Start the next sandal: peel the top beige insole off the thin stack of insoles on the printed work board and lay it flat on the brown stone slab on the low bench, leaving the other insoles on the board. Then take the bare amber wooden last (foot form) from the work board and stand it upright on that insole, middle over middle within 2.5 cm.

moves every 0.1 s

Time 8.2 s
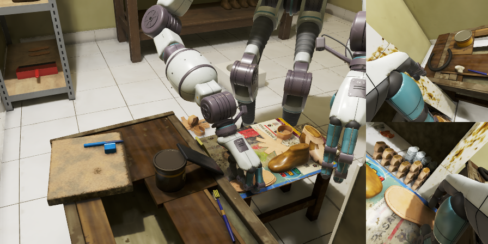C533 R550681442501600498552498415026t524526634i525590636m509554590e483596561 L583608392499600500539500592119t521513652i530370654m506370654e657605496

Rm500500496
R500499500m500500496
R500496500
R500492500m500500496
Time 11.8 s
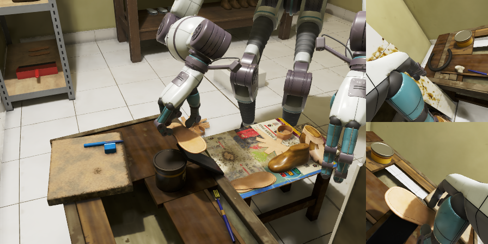C533 R499629439498600498418498443027t524526634i525590636m509556578e495604565 L583608392499600500539500592119t521513652i530370654m506370654e657605496

R467501498501520500500
R468503498501520500500
R467504498500520501500
R467504498500520501500
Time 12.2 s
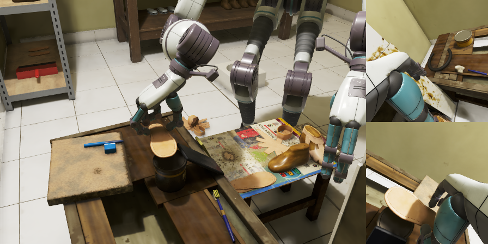C533 R485630439498600499405498468027t524526634i525590636m509556578e498604560 L583608392499600500539500592119t521513652i530370654m506370654e657605496

R467505498501520501500e503496483
R468507498501519501500e502495482
R468509498500519500500e503495482
R469510498500520500500e504495481
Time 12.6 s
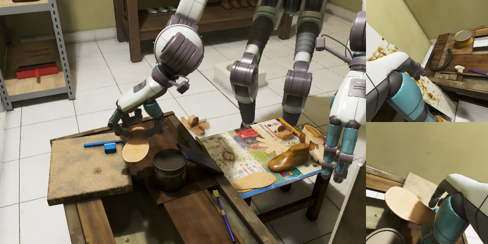C533 R472633438499600500400499496027t524526634i525590636m509556578e500603553 L583608392499600500539500592119t521513652i530370654m506370654e657605496

R468511498500520501500
R469512498500520501500
R470514498500520501500
R471515498500520501500
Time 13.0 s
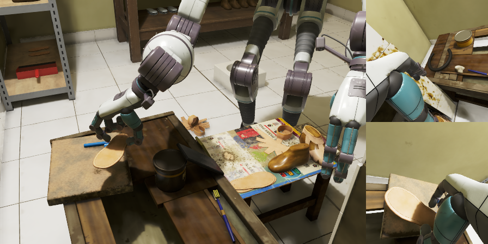C533 R460637437498600500402498522027t524526634i525590636m509556578e502600544 L583608392499600500539500592119t521513652i530370654m506370654e657606496

R473518499500520500500
R475520499500519500500
R478522499500519500500
R483522499500517501500
